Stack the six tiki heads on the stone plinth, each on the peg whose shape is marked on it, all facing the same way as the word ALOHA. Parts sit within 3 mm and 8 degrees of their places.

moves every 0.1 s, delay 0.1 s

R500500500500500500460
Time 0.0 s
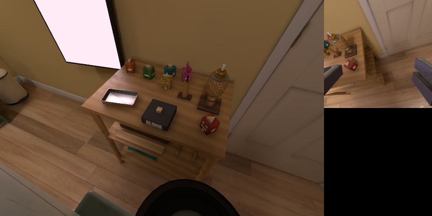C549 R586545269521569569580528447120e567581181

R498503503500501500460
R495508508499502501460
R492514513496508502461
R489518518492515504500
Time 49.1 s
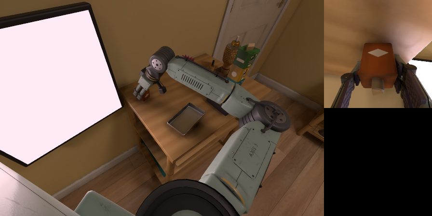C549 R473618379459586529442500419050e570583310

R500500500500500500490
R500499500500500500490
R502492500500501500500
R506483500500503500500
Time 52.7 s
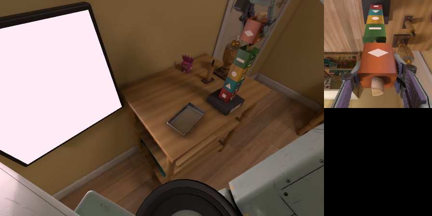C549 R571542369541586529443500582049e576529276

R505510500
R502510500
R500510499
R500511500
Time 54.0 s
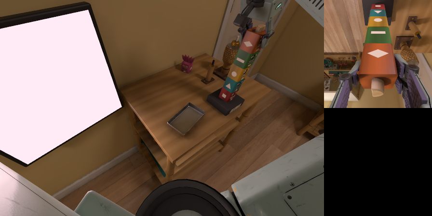C549 R573550369541586529443500582058e579533275

R499500499500500500520
R494499496
R486499491e499495495
R473505486500499500500e499495494
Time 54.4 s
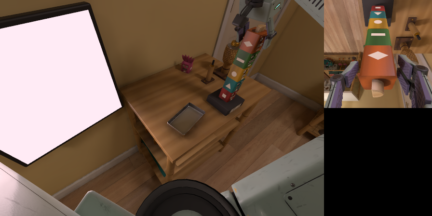C549 R571550368541586529443500582077e579533274

R462513485500498500500
R459522499500496499500
R460530516500494500500
R464532530500493500500e492507530
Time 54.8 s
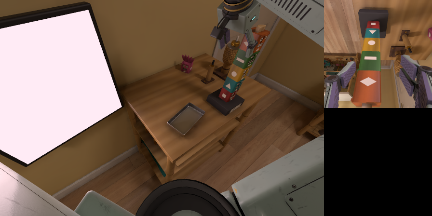C549 R556556365541586531440500580082e579533274

R468529537500493500500e488507534
R472526540501493500500e486509535
R475528544501493500500e486512535
R479528545501492499500
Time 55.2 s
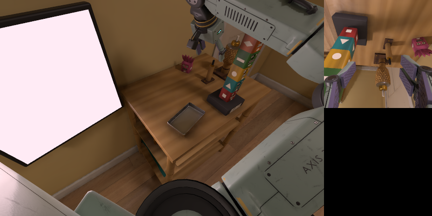C549 R543569381538586535432500573082e575536288

R480528545501492499500
R482529546501492500500
R484531547502492500500
R485531547502493500500e482519528
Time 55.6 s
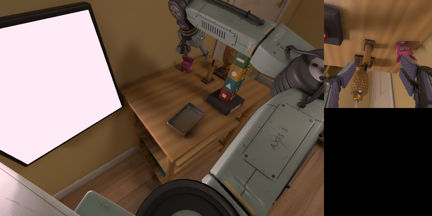C549 R534581400535585539424501566082e567543303

R486532546502493499500e480518527
R488533543502492499500e481520525
R491532538502493500500e484522521
R495525527501495500500e489517514
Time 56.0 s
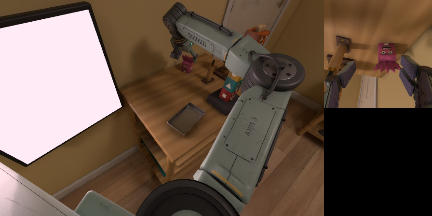C549 R528595419531584544418501557082e559551315

R497518517501496500500
R499508508
R501502502
hold
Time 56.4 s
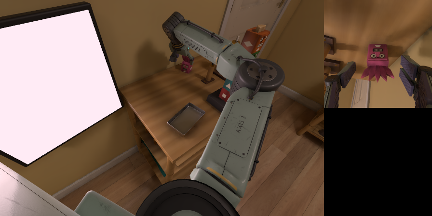C549 R527602425529584546416500554082e555557320

hold
R504512507
R509524513
R512532517
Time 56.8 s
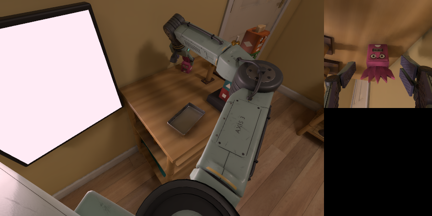C549 R528605427529584546416500554082e555558320

R511531518500500500492e494516506
R508526514
R507518510501500499460
R504509505501500499460
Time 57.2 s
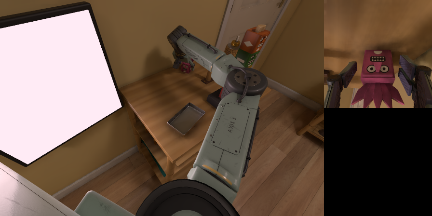C549 R532617433529584545416500554075e552565323

R501503501500500500460
R499500500500500500460
R500500500500500500460
R500500500500500500490
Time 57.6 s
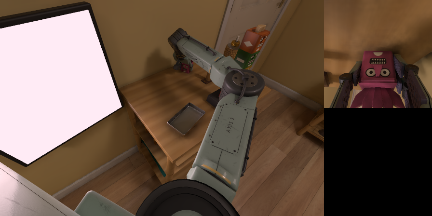C549 R533619434530584546416500554054e552567324

R500500500500500500490
R500500500500500500490
R500499500
R501492499
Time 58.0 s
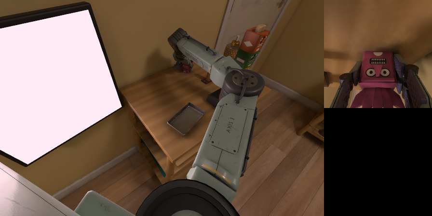C549 R533619434530584546416500554054e552567324

R501482497
R504469490
R506457483e513476486
R509452477e516471482
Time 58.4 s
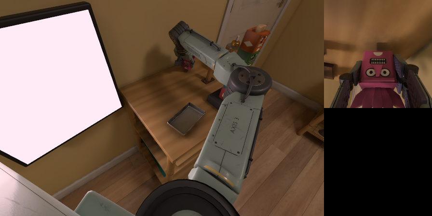C549 R534609431530584546416500554054e553564322

R509450473e517471479
R509451470e517473477
R509453469e515475477
R510454469500498500500
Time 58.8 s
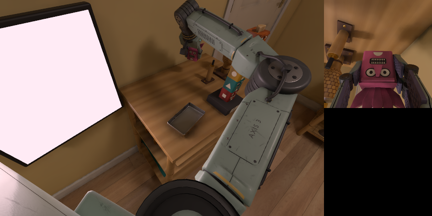C549 R538588420529584546416500554054e561552313

R510454469500495500500e519490477
R512453469499486500500e523496473
R515454470499478500500e525496468
R518454470500473500500e524496466
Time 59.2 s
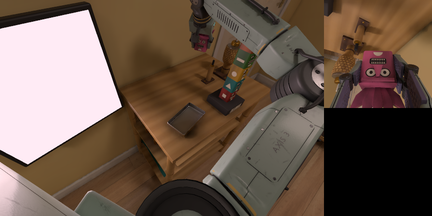C549 R542569406522584550409500541054e569546303

R519455470500471500500e521499469
R521456471499470500500e517501473
R523458472499470500500e512500479
R526459473500470500500
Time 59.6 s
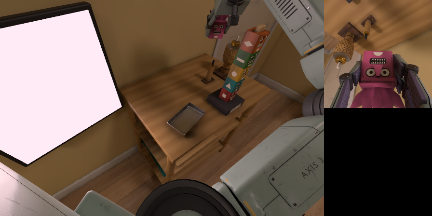C549 R551550394500584554400500499054e579546289

R528459473500470500500
R529461473500471500500e497488495
R527465475500473500500e493483498
R520473480500480500500e492485501
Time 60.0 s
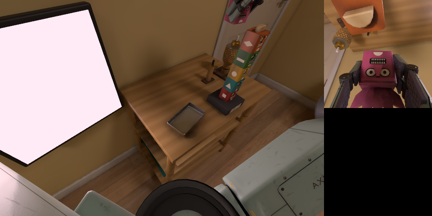C549 R562533382477584549410500457054e580543285

R512484487500487500500e494490503
R506493494
R502498498500498500500
hold
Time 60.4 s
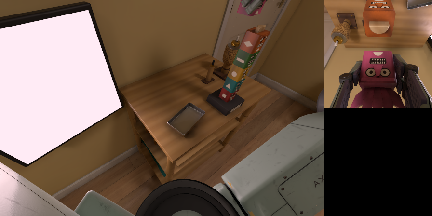C549 R567527377469584545418500443054e578539286

hold
R504500494
R509500486
R513500481
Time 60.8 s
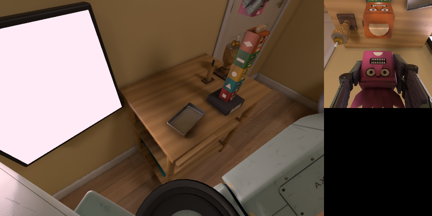C549 R568527375469584545418500443054e578539285

R513502480
R512504482
R509506486
R505508492
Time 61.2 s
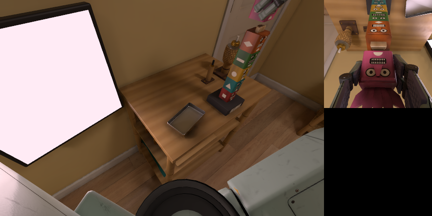C549 R573529368469584545418500443054e582542279

R502509495
R500510498e504505494
R500510500
R500511500
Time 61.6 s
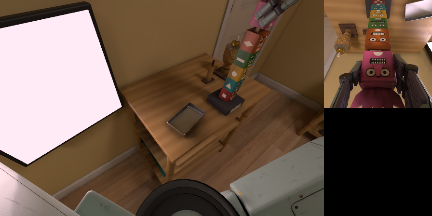C549 R574532366469584545418500443054e585545276

R500511500
R500507500
hold
R500501500
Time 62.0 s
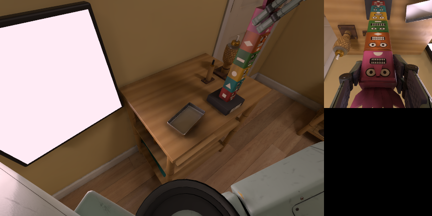C549 R574536366469584545418500443054e586548274

hold
R500501500500500500512
hold
hold
hold
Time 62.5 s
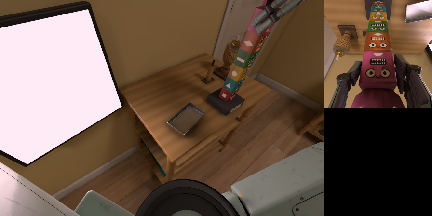C549 R574536366469584545418500443063e586548274

R501499499500500500526
R504497496
R507493490
R512488480
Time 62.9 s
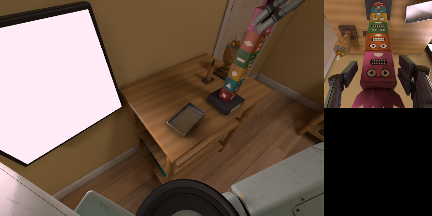C549 R575535365469584545418500443080e587548274

R516484472e502487477
R517484466e502484469
R516486461e503490469
R511490461e504499473
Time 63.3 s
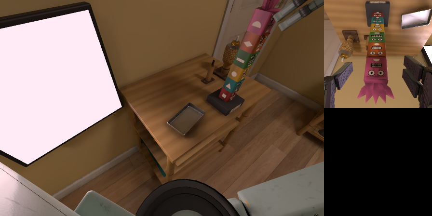C549 R582529352469584545418501443092e587544265

R507494463e503498470
R504497470e501495470
R502498481e500497481
R500500492e500498492
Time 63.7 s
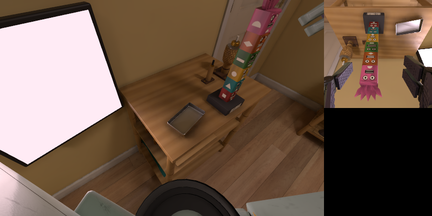C549 R585527338469584545418501443092e589543252

R500501498
hold
hold
hold
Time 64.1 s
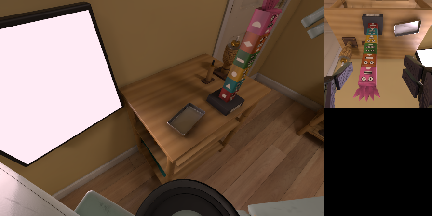C549 R585527337469584545418500443092e589542250

hold
hold
hold
hold
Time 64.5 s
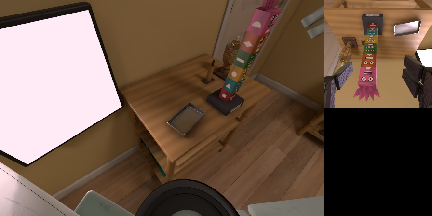C549 R585527337469584545418500443092e589542250

hold
hold
hold
hold
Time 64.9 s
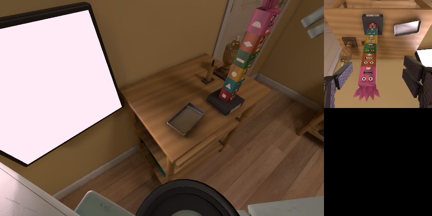C549 R585527337469584545418500443092e589542250

done
